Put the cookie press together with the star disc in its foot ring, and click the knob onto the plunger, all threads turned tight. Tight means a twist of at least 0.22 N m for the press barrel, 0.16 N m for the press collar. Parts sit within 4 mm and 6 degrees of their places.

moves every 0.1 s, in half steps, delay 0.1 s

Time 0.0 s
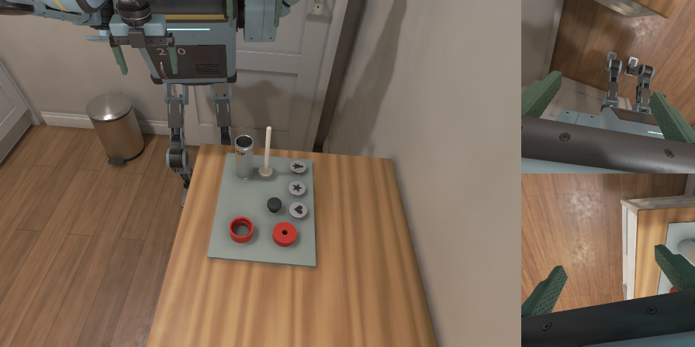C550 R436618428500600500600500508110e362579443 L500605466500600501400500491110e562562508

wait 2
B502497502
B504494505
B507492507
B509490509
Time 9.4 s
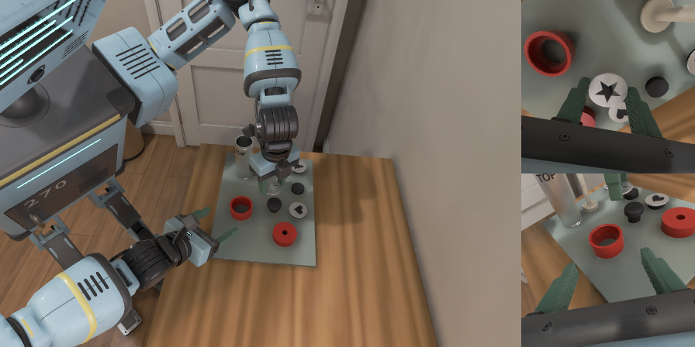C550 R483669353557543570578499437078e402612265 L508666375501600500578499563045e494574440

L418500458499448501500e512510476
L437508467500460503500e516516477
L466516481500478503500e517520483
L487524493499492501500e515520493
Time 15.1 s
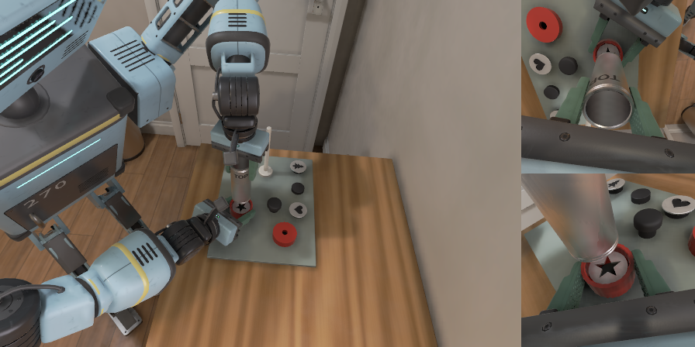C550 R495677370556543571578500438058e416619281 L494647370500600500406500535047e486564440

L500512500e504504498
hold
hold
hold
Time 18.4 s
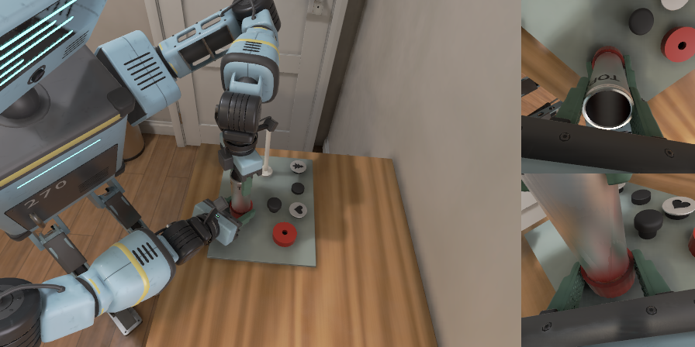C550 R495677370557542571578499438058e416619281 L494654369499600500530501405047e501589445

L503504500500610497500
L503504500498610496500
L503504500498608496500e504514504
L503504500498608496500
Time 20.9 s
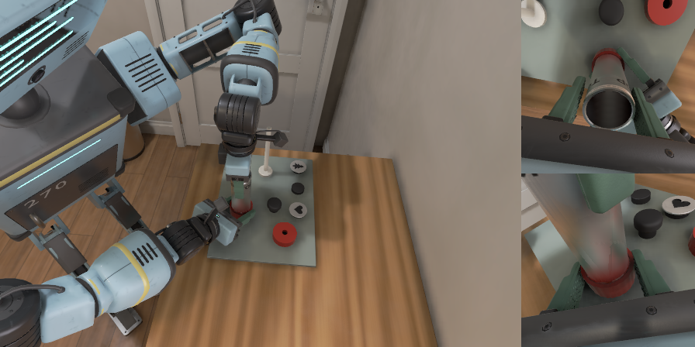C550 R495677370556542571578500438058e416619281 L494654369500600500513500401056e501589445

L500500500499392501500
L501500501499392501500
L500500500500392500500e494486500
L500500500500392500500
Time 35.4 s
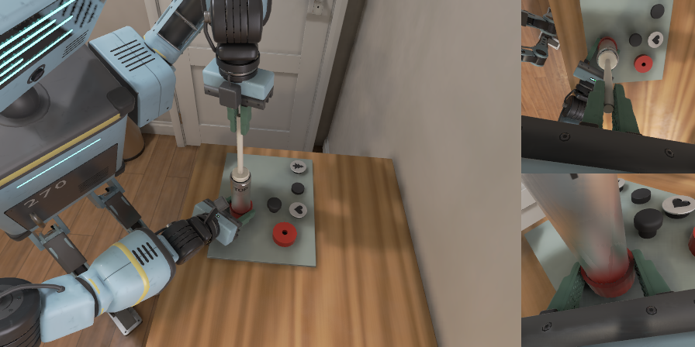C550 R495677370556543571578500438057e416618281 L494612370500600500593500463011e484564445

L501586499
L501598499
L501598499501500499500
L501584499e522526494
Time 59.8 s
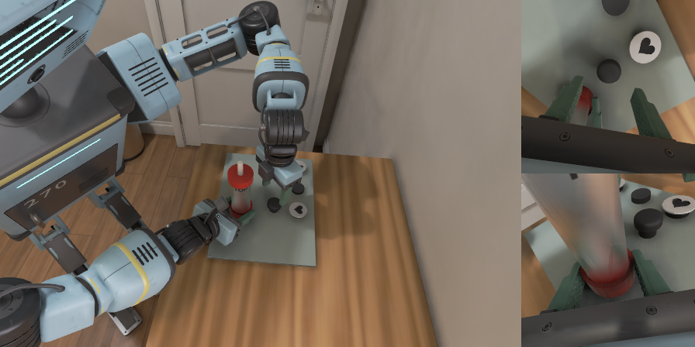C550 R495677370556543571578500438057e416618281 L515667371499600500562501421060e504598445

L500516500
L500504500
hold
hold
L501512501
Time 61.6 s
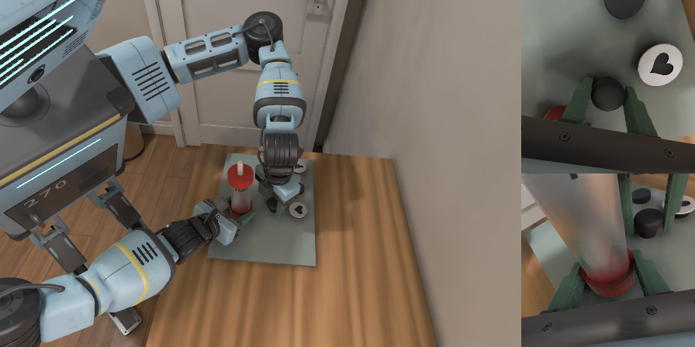C550 R495677370556543571578500438057e416619281 L515680371500600500563500422036e506602444

hold
L500488500
L500468500
L500440500
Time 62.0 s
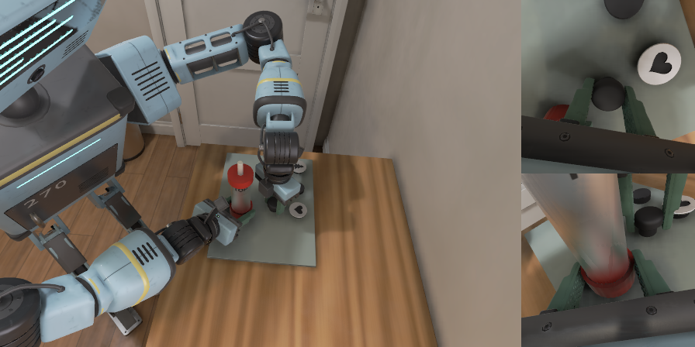C550 R495677370556543571578500438057e416618281 L515676371500600500563500422035e505601445

L499412501e490478510
L499394501
L499388501
L500388500
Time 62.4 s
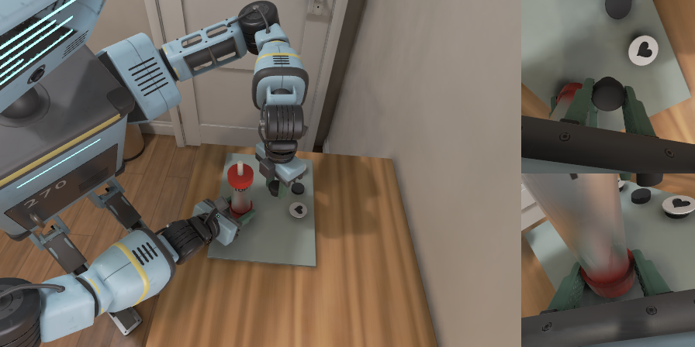C550 R495677370556543571578500438057e416619281 L515655372500600500563499422035e503595447

L500388500
L493390499e487464493
L480394498
L455414495
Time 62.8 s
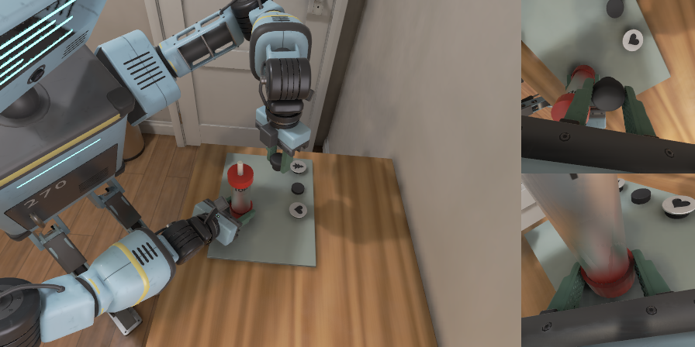C550 R495677370556543571578500438057e416619281 L513631371500600500563500422035e500586446

L423444490
L411478489
L421500490
L446514493
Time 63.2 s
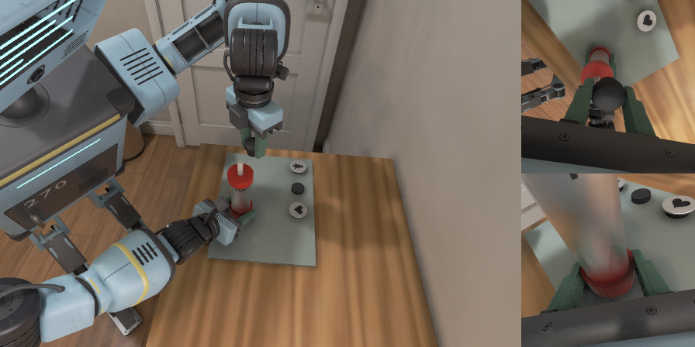C550 R495677370556543571578500438057e416619281 L497624369501600500563499422035e496580445

L474524495
L493522499
hold
L500502500
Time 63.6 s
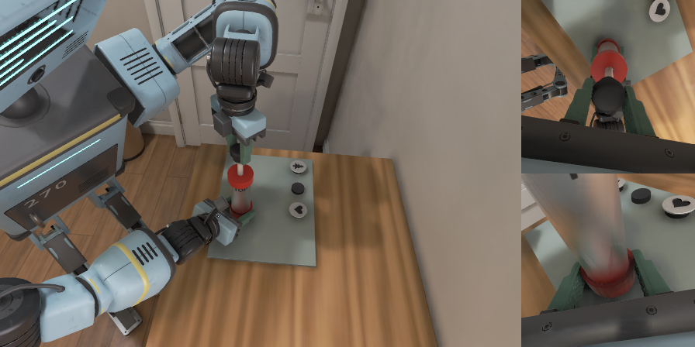C550 R495677370556543571578500438057e416618281 L493628369500600500563500422035e497580445

hold
hold
L503510500e507510498
L506520500
L506524500
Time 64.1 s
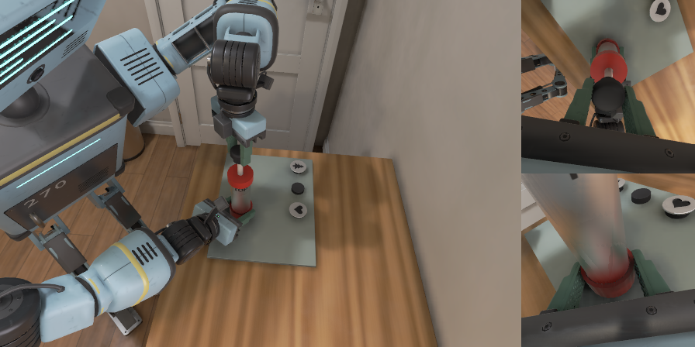C550 R495677370556543571578500438057e416619281 L494630369500600500563500422035e498582445

L503522500
L500518500
L500518500
L500518500
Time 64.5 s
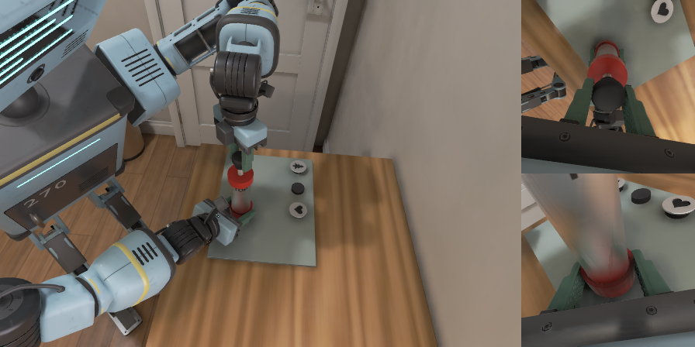C550 R495677370556543571578500438057e416619281 L494634369501600500563499422035e498583445

L500522500
L500528500
L501534499
hold
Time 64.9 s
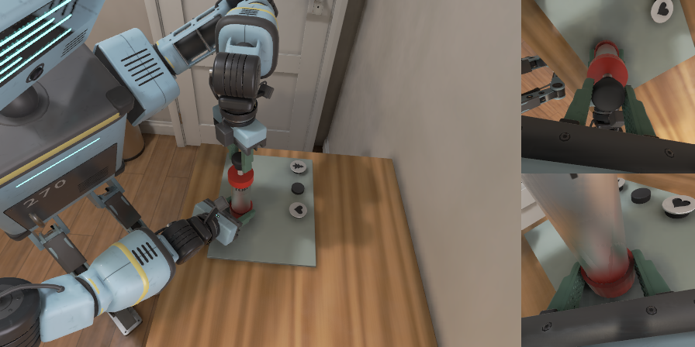C550 R495677370556543571578500438057e416619281 L494634369501600499563499422036e498583445

hold
L501522501
L501512501
L500504500
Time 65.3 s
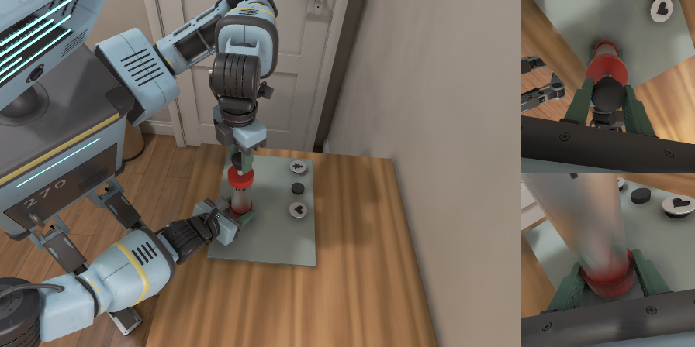C550 R495677370556543571578500438057e416619281 L494634369501600499563499422035e498583445

R500500500500500500527 L500498500501500501527
hold
hold
hold
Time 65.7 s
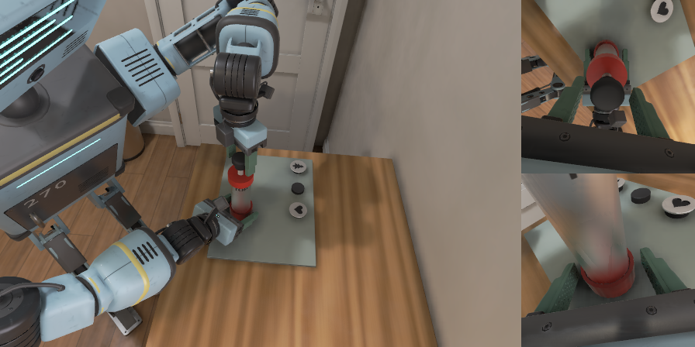C550 R495677370556543571578500438084e416618281 L494634369500600499563499422062e498583445

R499498499 L500496500
R490492487 L500482500
R481484474 L500464500
R467472457 L497442506e492486500
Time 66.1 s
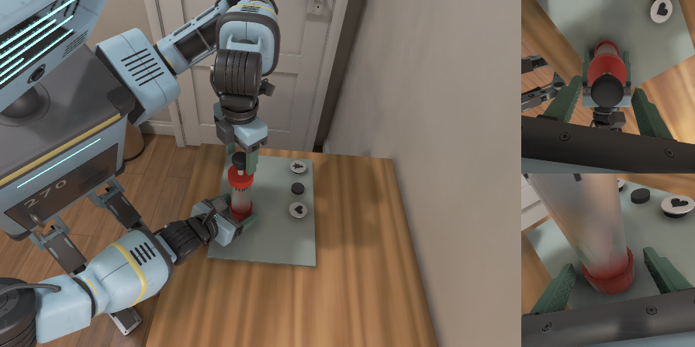C550 R493675367556543570578500437084e414616279 L494630369500600500563499422062e497581445

R455462446 L492424514e487482505
R452452440 L485422527
R455448446 L480428536
R462454453 L478442537
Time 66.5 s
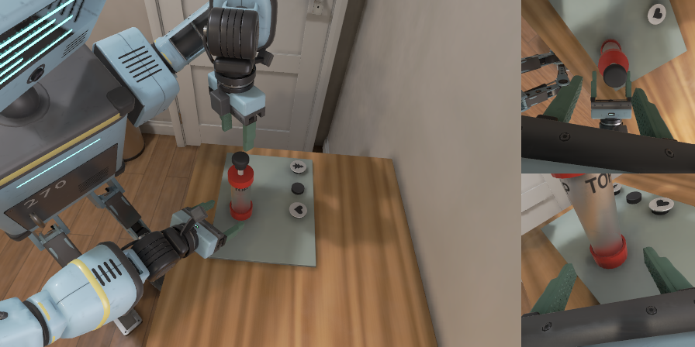C550 R483666355557543570578500437084e403609267 L491614374500600499563499422062e494578448

R471462464 L482454533
R480476475 L489470523
R487486485 L495480514
R494492494 L497490506
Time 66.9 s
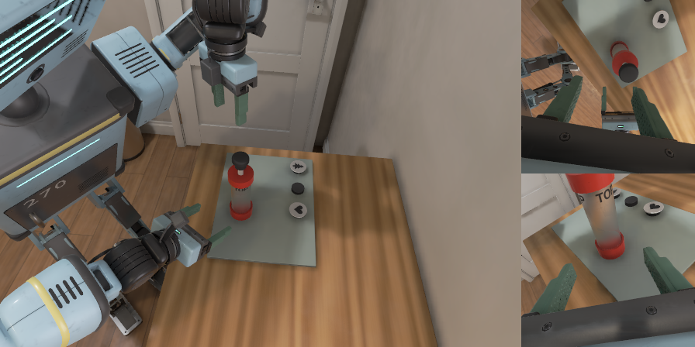C550 R478660349556543570578500437084e395608260 L489606379500600499563499422062e491576452

R499498499 L499498501
hold
hold
L500500500
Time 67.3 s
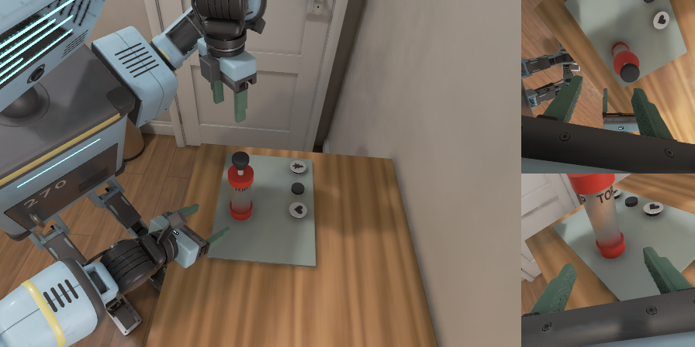C550 R478659348556543571578500438084e395609260 L488606379500600499563499422062e491576452

hold
hold
hold
hold
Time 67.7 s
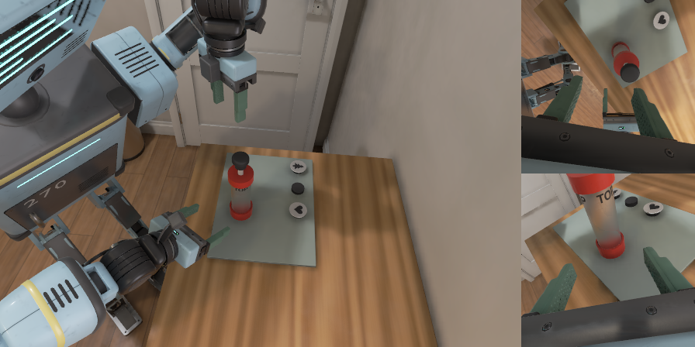C550 R478659348556543571578500438084e395609260 L488606379500600499563500422062e491576452

R500500500
hold
hold
hold
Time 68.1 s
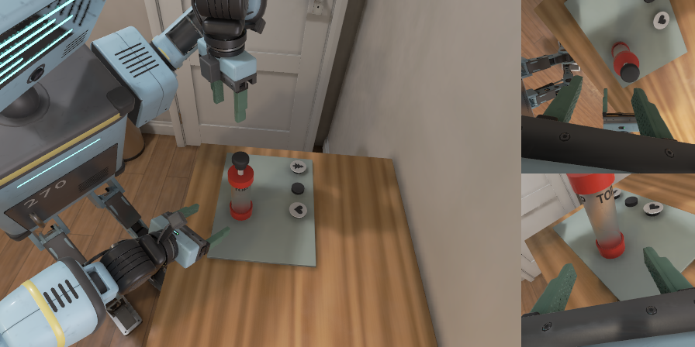C550 R478659349556543571578500438084e395609260 L488606379500600499563500422062e491576452

done
